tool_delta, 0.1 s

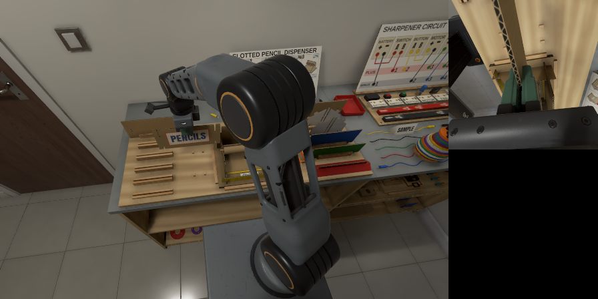R -125 529 450, 0 100 0, -14 0 99, 3. Base. Head -8 55. Camera 752, 0 82 57, 100 0 0

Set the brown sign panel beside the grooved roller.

R440482501500499500497 B500500500 E500500
